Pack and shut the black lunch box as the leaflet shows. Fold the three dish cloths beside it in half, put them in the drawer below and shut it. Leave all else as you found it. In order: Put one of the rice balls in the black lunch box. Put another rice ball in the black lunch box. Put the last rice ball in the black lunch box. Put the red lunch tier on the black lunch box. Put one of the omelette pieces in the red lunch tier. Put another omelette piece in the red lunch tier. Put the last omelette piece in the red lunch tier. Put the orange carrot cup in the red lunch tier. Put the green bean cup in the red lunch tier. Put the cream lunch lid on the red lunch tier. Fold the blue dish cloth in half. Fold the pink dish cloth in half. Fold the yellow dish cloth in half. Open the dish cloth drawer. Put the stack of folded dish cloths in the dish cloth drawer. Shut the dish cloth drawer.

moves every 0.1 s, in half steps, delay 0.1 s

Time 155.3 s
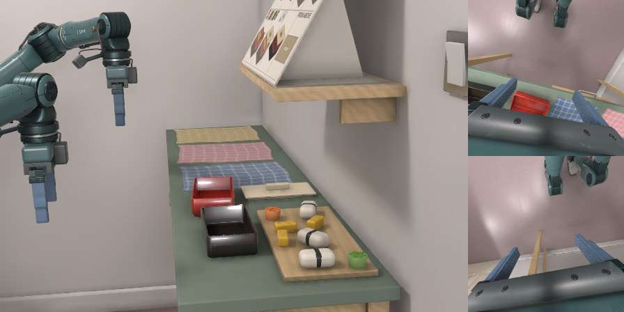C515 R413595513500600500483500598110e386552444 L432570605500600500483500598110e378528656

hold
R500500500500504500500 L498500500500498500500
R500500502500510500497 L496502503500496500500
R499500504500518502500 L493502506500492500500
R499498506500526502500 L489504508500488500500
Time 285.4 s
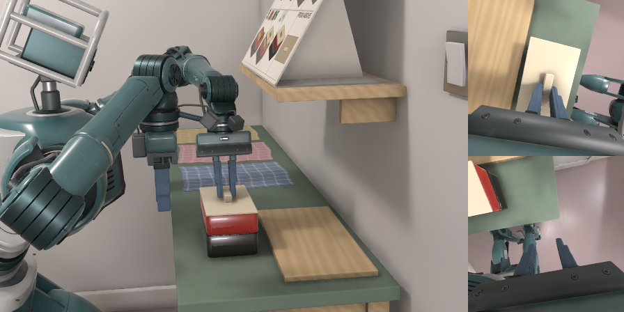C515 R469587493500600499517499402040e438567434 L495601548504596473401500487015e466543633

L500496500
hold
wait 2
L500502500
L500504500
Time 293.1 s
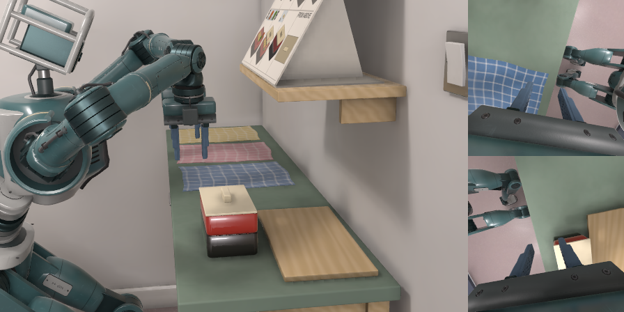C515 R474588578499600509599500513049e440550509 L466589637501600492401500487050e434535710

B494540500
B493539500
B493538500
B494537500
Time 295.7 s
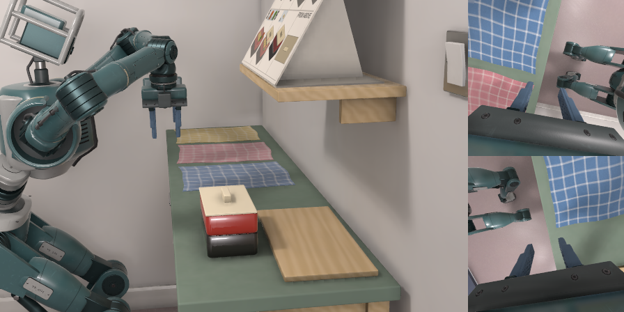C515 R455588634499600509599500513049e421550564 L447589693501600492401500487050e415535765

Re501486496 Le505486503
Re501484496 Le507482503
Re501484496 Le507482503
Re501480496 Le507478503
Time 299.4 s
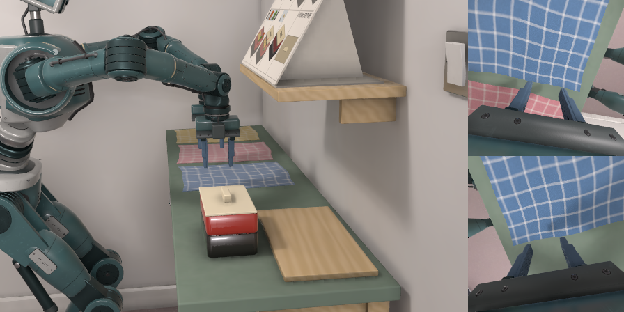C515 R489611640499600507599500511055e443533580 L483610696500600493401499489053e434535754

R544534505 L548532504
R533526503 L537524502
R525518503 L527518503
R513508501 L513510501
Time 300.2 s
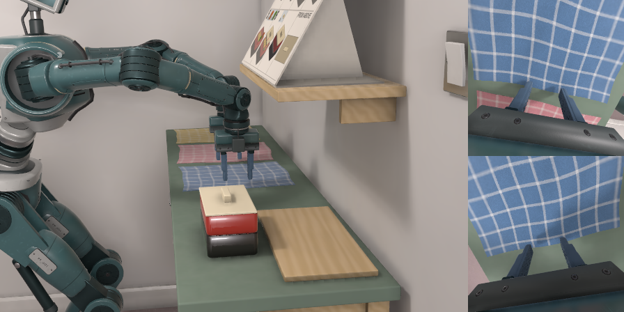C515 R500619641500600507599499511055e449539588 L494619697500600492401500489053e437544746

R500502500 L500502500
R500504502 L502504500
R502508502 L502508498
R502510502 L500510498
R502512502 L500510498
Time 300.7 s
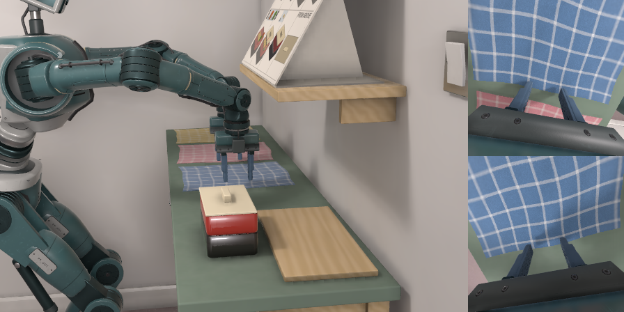C515 R500620641500600507599499511055e449540588 L494619697500600492401500489053e437545746

R500514502 L500510500
R500514502 L502512500
R500514502 L502512498
R502512502 L502512498
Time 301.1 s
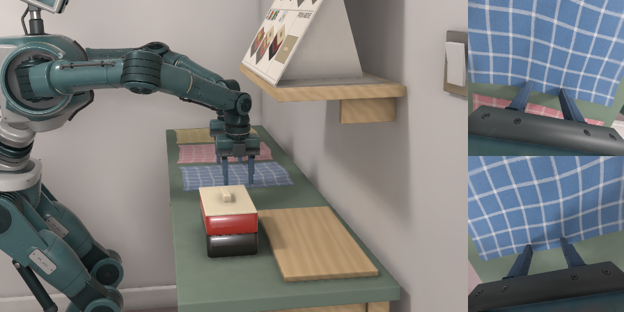C515 R500623642500600507599499511055e449541589 L494622697500600493401500489053e437546745

R502510502 L500510498
R500508502 L500508498
R500508502 L500508498
hold
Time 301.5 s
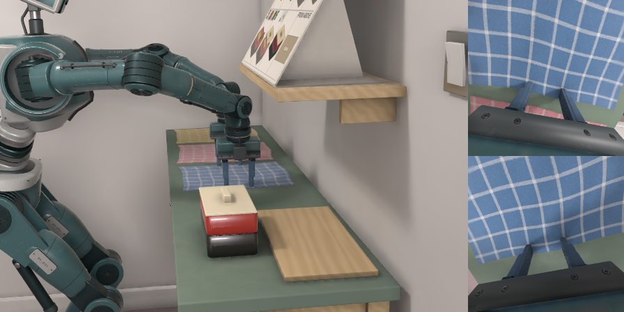C515 R500624642500600507599499511055e450542590 L495623697501600493401500489053e437547744

hold
R500506502500500500500 L500506498
R500504502500500500493 L500504498500500500496
hold
hold
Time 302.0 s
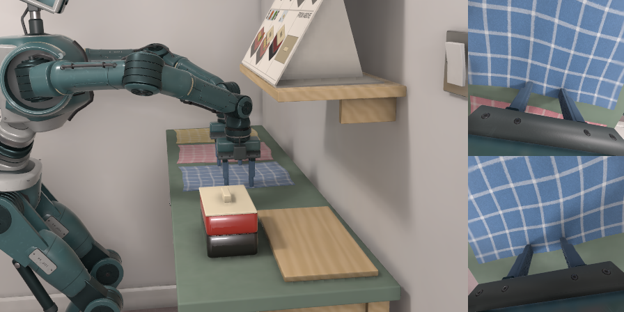C515 R500624642500600506599500511050e450542590 L495623697501600493401500489050e437547744

hold
R500504502500500500495 L500502500500500500494
hold
hold
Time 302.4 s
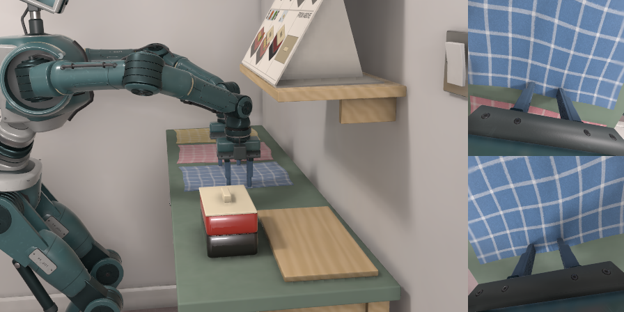C515 R500624642500600506599500511044e450542590 L494623697501600493401500489044e437547744

hold
R500504500500500500495 L500504500500500500495
hold
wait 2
R500504500502500500494 L502502500500500500494
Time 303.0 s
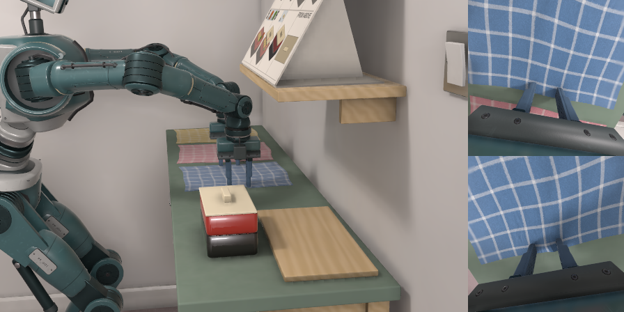C515 R500624642500600506599500511039e450542590 L494623697501600493401500489039e437547744

hold
hold
hold
R500504500500500500495 L500502500498500500496
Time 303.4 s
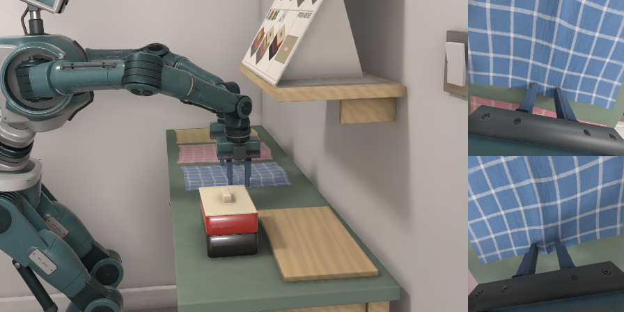C515 R500624642500600507599499511034e450542590 L495623697501600493401500489033e437547744

hold
L500504500500500500500
hold
R502504500500500500494 L500502500500500500493
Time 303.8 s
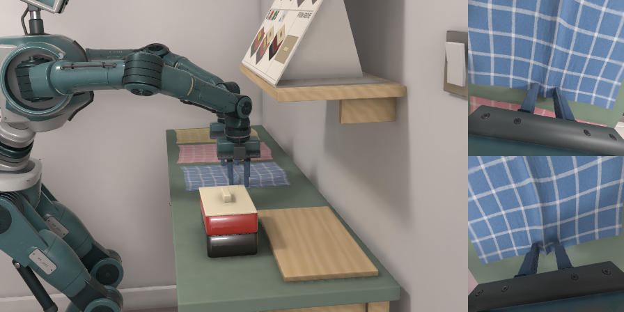C515 R500624642500600507599499511029e450542590 L495623697501600492401500489030e437547745

hold
R500504500
hold
R500504500500500500495 L500504500500500500496
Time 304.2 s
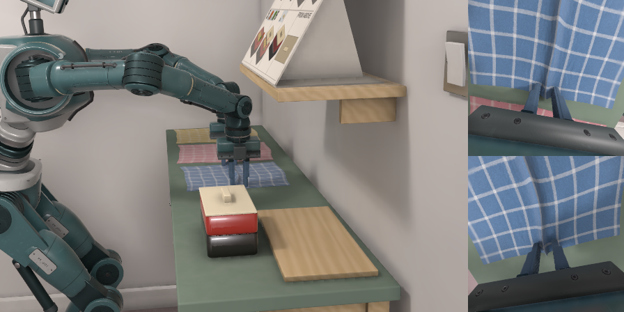C515 R501624642500600507599499511024e450542590 L494623697501600492401500489023e437547745

hold
hold
hold
R500504500500500500494 L502502500500500502494
hold
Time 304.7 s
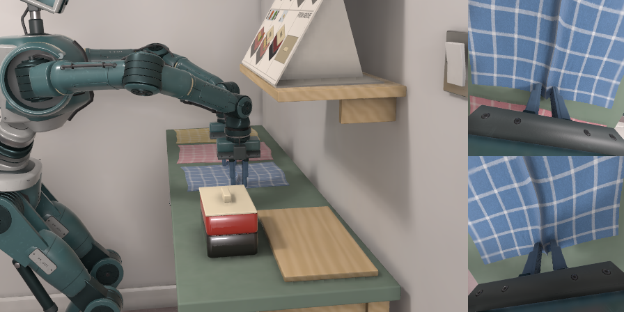C515 R500624642500600507599499511015e450542590 L494623697501600493401500489015e437547745

L500504500500500500500
hold
R500504500500500502496 L500502500500500500496
hold
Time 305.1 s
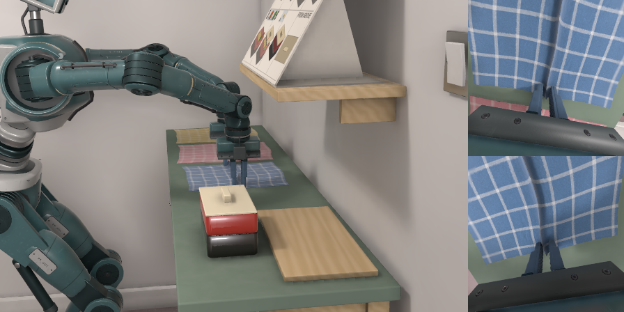C515 R500624642500600507599499511010e450542590 L494623697501600493401500489010e437547745

hold
hold
R500504500500500500497 L500504500500500500497
hold
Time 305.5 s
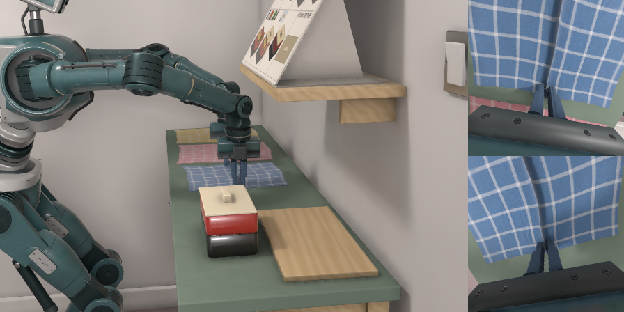C515 R501624642499600507599500511005e450542590 L494623697501600493401500489006e437547744

R500504500500500500504 L500502500500500500503
hold
R500504500500500500495 L502504500500500500495
hold
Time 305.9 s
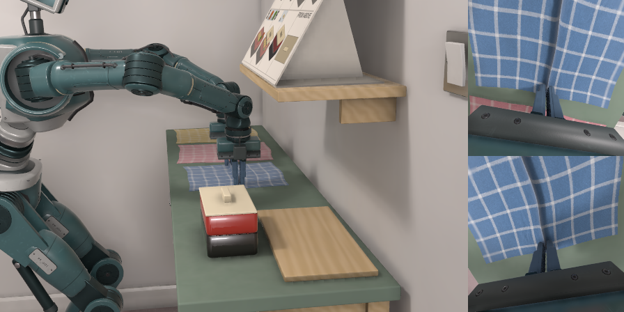C515 R500624642499600507599500511005e450542590 L494623697501600493401500489005e437547745

hold
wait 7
R502498500 L500498500
R500492500 L500490500
R500482500e498484498 L502482500
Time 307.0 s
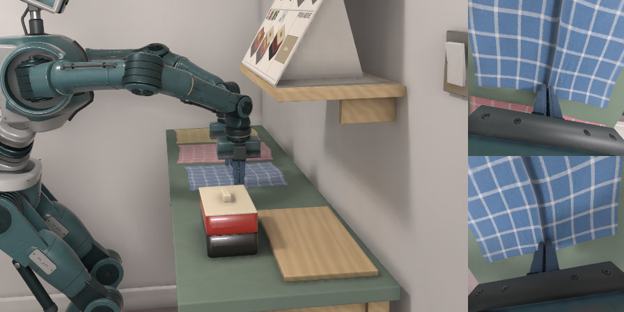C515 R501624642499600507599500511003e450542590 L494623697501600493401500489002e437547745

R498474500500498500500 L500474500
R498470500 L498470502
R498468500 L498468502
R498468500 L498468500500498500500
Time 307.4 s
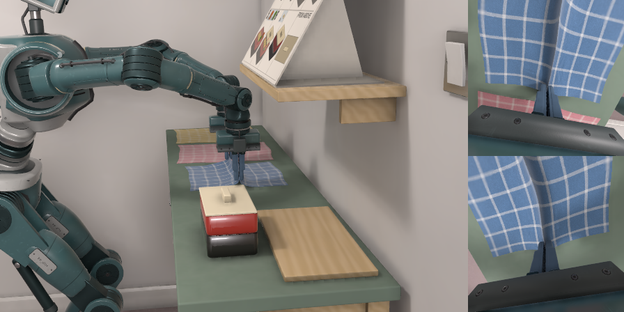C515 R500619642499600507599500512003e449539589 L494617697501600493401500489002e437544746

R496468501 L498468500
R496468501 L496468501
R496468503 L496468501e496474503
R494468501500498500500 L496468501
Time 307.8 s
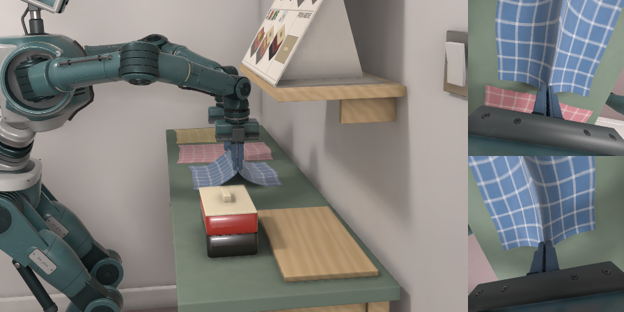C515 R500612642500600507599500511003e448536588 L493611697501600493401500488002e436540747

R494470501 L496470501
R494468501 L494470501
R494470501 L493470504
R492470502 L493468504
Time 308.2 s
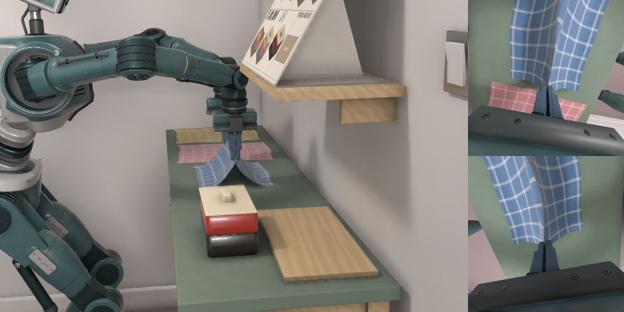C515 R498605643500600507599500512003e447533587 L493604697501600493401500488002e436535748

R490470502 L490470502
R490470502 L490470502
R489470504 L488470502
R486470503e493480497 L488470502
